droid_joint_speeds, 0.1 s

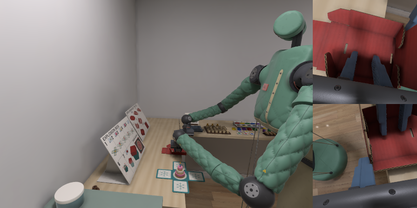R joints 17 52 -42 113 76 -65 -54, 585 -218 887, 0 57 -82, 100 1 0, 0. L joints 32 18 -58 97 55 -68 -35, 656 -146 868, 1 -58 -81, -100 -1 0, 30. Torso joints 882. Base. Camera 697 942 1457, 11 -97 -20, -99 -12 0

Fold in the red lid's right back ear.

[0.00, 0.02, 0.01, 0.00, 0.01, 0.00, -0.01, 1.00, 0.00, 0.00, 0.00, 0.00, 0.00, 0.00, 0.00, 0.73, 0.000, 0.000, 0.000, 0.00]
